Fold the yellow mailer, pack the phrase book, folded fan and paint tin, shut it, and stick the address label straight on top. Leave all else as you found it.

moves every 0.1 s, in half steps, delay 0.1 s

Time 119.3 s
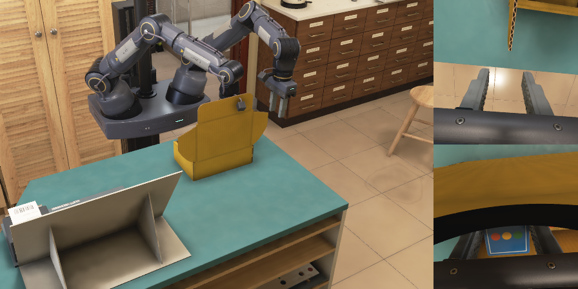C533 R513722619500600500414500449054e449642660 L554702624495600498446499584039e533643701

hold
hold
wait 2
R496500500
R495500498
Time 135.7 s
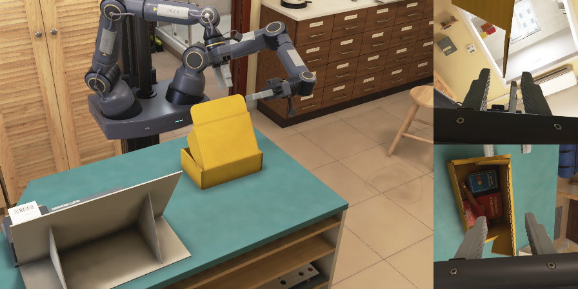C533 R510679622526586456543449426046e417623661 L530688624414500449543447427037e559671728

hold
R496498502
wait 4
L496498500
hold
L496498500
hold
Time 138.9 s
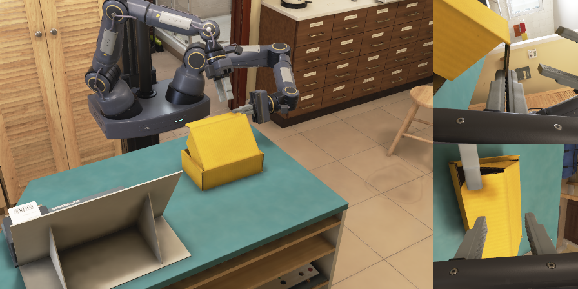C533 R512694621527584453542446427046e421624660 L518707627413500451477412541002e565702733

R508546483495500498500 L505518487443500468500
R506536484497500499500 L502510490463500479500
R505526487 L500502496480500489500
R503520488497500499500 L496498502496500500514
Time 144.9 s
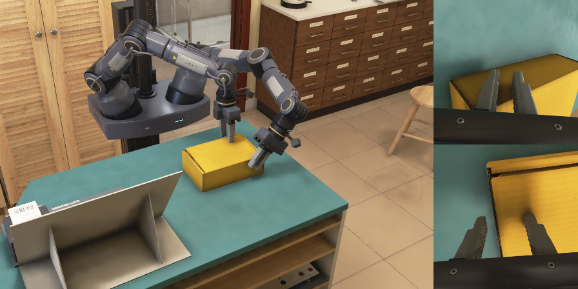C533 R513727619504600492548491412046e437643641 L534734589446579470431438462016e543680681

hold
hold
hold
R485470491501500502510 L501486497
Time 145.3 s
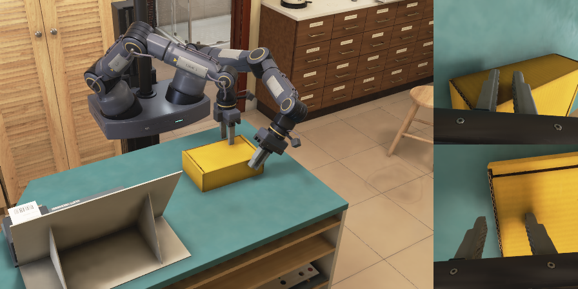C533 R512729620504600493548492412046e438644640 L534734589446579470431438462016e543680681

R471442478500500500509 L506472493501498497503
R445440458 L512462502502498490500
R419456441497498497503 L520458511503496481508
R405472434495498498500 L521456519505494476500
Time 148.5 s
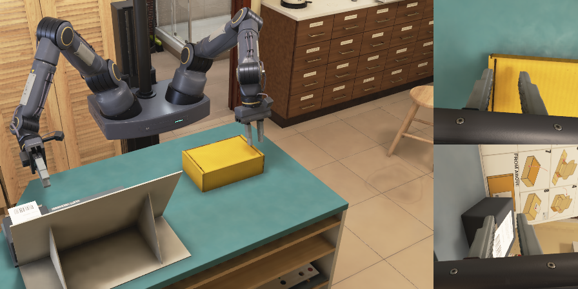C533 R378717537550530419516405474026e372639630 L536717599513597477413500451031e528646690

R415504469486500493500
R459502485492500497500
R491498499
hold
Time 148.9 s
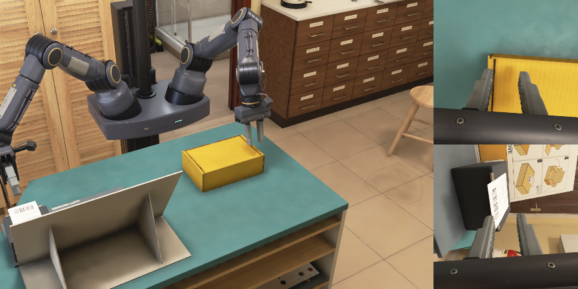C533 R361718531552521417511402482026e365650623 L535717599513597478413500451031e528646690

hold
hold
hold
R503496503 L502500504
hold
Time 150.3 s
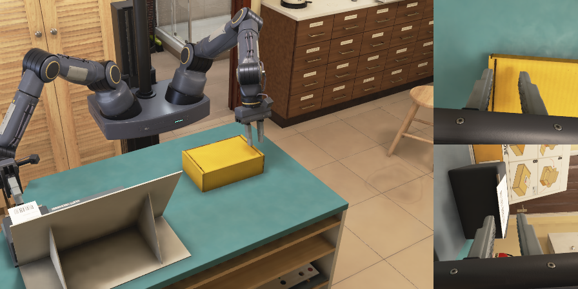C533 R364725525553506416503400495026e363662616 L536717599513597478413500451031e528646690

R517498480497500499500
R516498480497500499474
R511500489
R505498496
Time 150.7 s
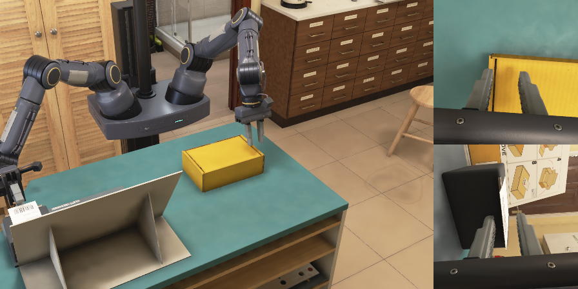C533 R367725521554504416502400497026e363664614 L536717599513597478413500451031e528646690

hold
hold
hold
hold
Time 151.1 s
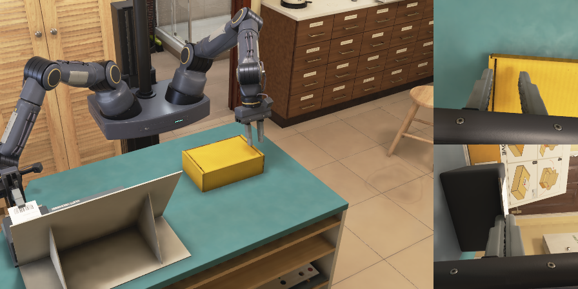C533 R368725520554503416502400497000e364664614 L536717599513597478413500451031e528646690

R501490502
R502482504
R500472504
R499462509
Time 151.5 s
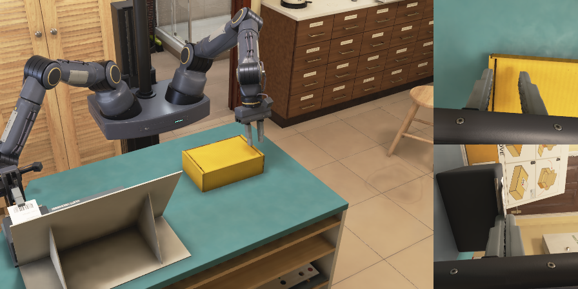C533 R368723520553504416502400497000e364662615 L536717599513597478413500451031e528646690

R504450516503500503500
R518444523506500504500
R551456537
R582476550503500503500
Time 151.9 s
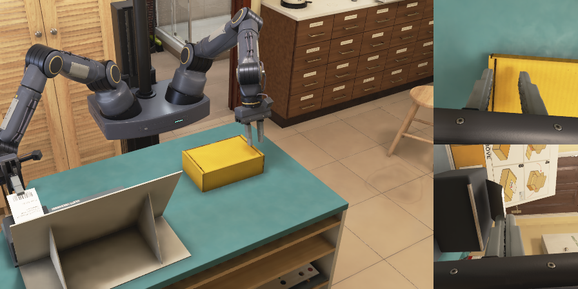C533 R369714523553506416503400495000e366654620 L536717599513597478413500451031e528646690

R602486557503502503500
R605492558503502503500
R607496559
R602496557503500501500
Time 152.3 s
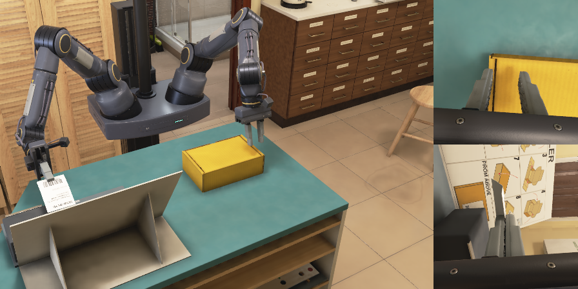C533 R393711536552510415505400492000e374639629 L536717599513597478413500451031e528646690

R607494559503502501500
R608494561503502503500
R605496558503500503500
R607496557503500501500
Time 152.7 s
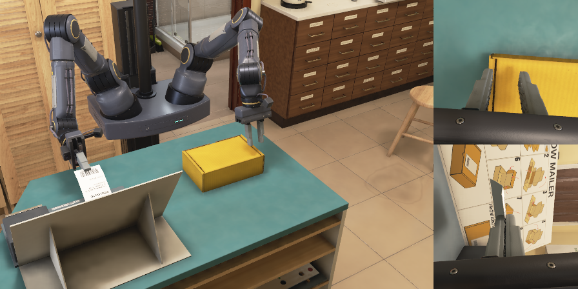C533 R413710546551512415506401490000e379634634 L536717599513597478413500451031e528646690

R604496556503502501500
R605496558503502503500
R606496560
R598496558503500501500
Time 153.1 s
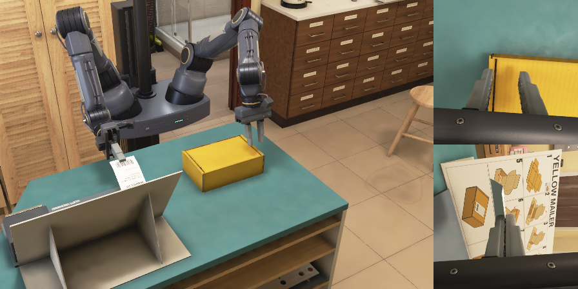C533 R437709559550515414508401487000e388630637 L536717599513597478413500451031e528646690

R596498562502500499500
R588500560
R582502561497500499500
R577504563497500497500
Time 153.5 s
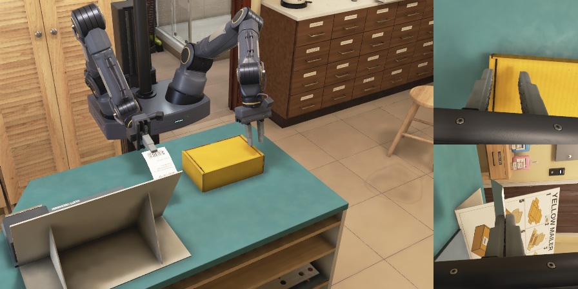C533 R458709572549516415508401486000e400629639 L536717599513597478413500451031e528646690

R576506566497500497500
R573506565495500498500
R572506563495500498500
R572506563497500497500
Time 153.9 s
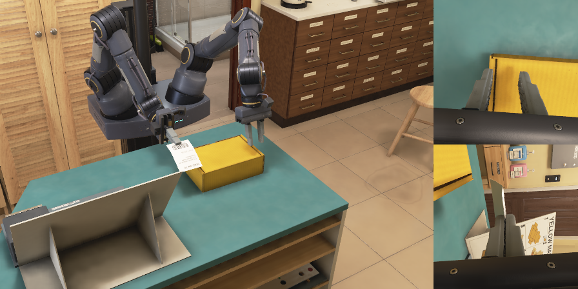C533 R475711586549513414507401489000e416631641 L536717599513597478413500451031e528646690

R573506565496500495500
R572506563494500496500 L499498503
R572506563495500498500e564526523
R570506562e558526523
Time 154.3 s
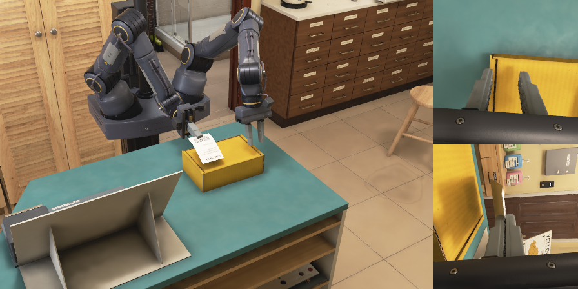C533 R494713601550508414504400493000e435637647 L536717599513597478413500451031e528646690

R542502537497500499500
R512500512
hold
hold
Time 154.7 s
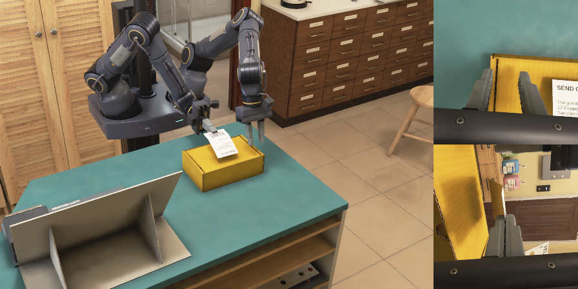C533 R502714607549507413504400494000e440639649 L536717599513597477413500451031e528646690

hold
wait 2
R496498500
hold
hold
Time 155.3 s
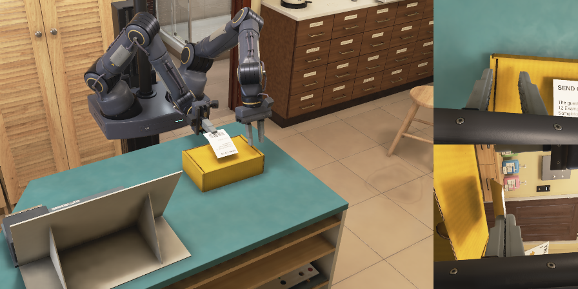C533 R502714607550507413504400494000e439639649 L536717599513597477413500451031e528646690

hold
R497514503499498498500 L481500491
R497528503 L461500480
R497532499497498499500 L446502469
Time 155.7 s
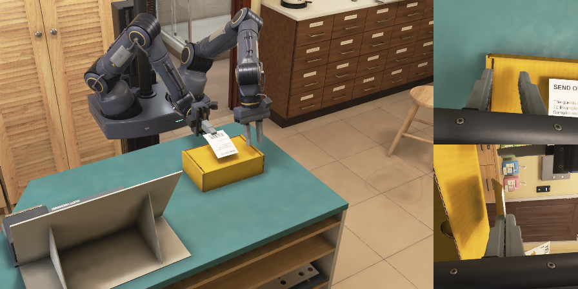C533 R501717607550506414503400495000e442642648 L532718597513597478413500451031e526646687

R497526499 L439502465
R498522501503500501500 L438504466500498500500
R499518503508500503500 L441506468
R499516503511500506500 L452514475
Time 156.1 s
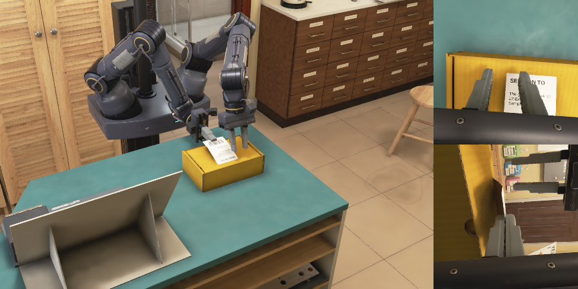C533 R501722607551507414503400494000e444645648 L521719590513597478413500451031e521648681

R496512502511500506500 L464522483
R498506501 L478526490
L487528495
L493526499
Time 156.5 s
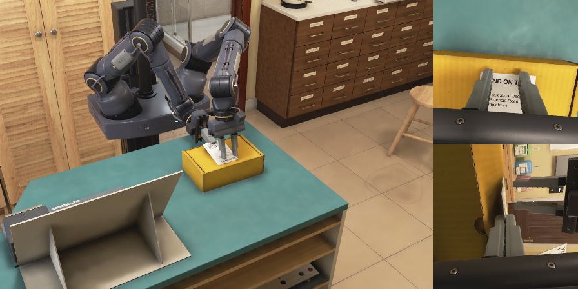C533 R501724607550514415507401488000e443644647 L514724586513597478413500451031e517651676

R499498503500500500510 L496520502
R497496503500500500509 L499512503
L498508501
hold
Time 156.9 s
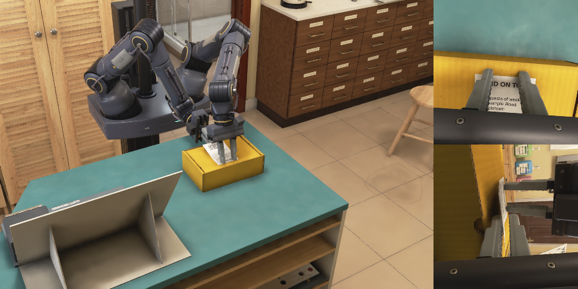C533 R501724607550514415507401488010e443644647 L514727586513597477413500451031e517652675

R497498503
hold
hold
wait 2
R490498513
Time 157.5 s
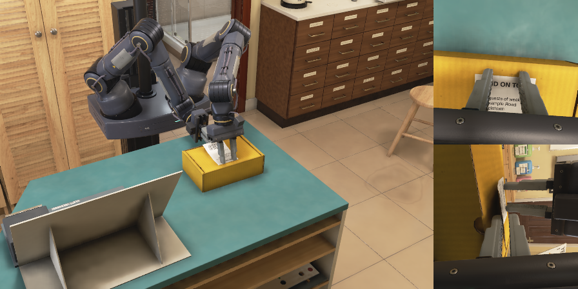C533 R501724608550514415507401488008e443644647 L514727586513597478413500451031e517652675

R482498529
R476502541
R474508541e510504509
R480524530e522520501 L499508503
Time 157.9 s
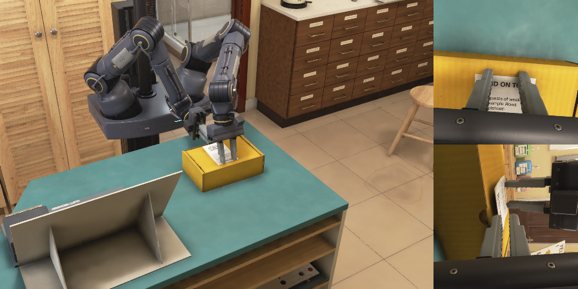C533 R497724614551514415507401488008e444643649 L514727586513597478413500451031e517652675

R491538515e531534496 L497508503
R500532500 L493508509
R504518490 L488510518e508498508
R503504492 L481510532
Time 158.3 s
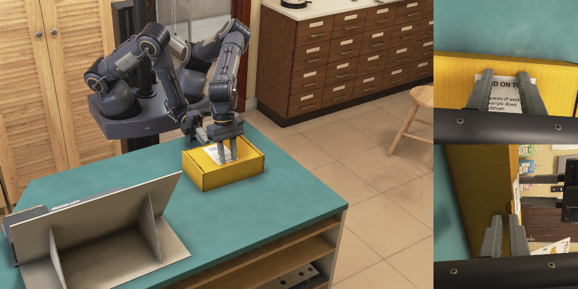C533 R496731616550514415507401488008e449649648 L513727587513596477413500451031e518651676

L477510542
L470510552
L468510557
R501498497 L466510558
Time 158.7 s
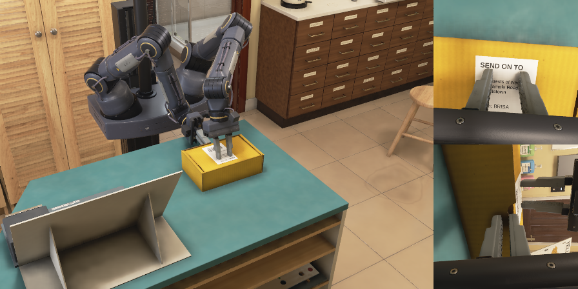C533 R496731616550514415507401488008e449649648 L510727593513596476413500451031e518647680

L469510554
L470510547
L475510539
L485508526
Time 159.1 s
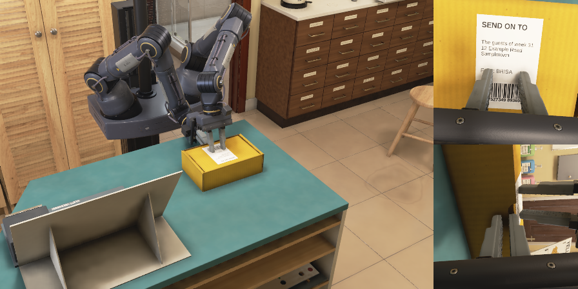C533 R496731616550514415507401488008e449649648 L503728605513596476413500451031e517640687

L493508514
hold
hold
R482482508501500502512 L500482506
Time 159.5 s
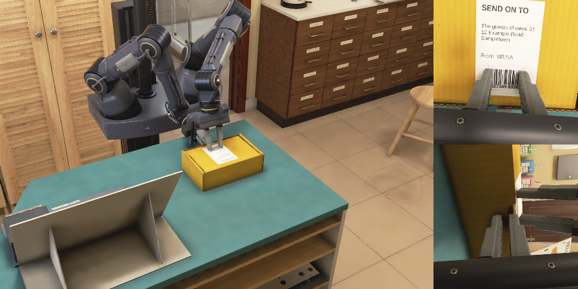C533 R496731616550514415507401488008e449649648 L502728606513596477413500451031e517639688

R459464515503500503534 L507458510503500501517e508490518
R441454503512500508500 L526440521e516482539
R431452481520500511540 L548444536500500500538e520478552
R426450464525502513537 L560452544e522478558
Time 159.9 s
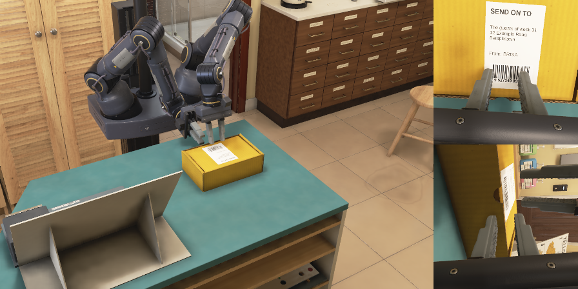C533 R489725617550519415510402484028e440640649 L505720609513597478413500451031e519637692

R426454459526502515540 L563464545500500500540e522482556
R427456457527502517531 L563470545500500500540e518486553
R426454458527500517539 L565468546500500500540
R427456461526500515500 L563470545500500500540
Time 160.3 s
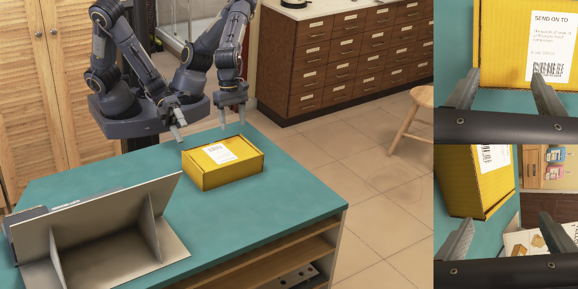C533 R473715608545540421520409465085e407624651 L519712618513597477413500451069e523632706

R432456463526502515500 L561472542500498500526
R461472480517500508500 L535484526
R489490494 L511494511
L501498502501500497500
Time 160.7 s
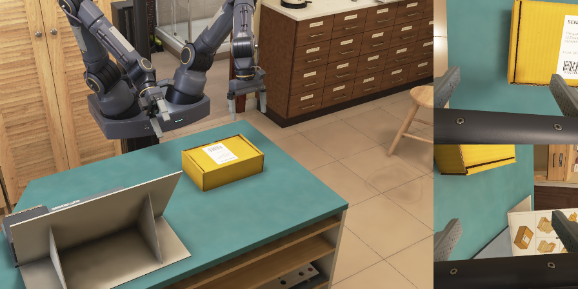C533 R460706601541557429528418450110e383619661 L531706626512597477413499450110e525630715

L500498500
hold
hold
R499498503
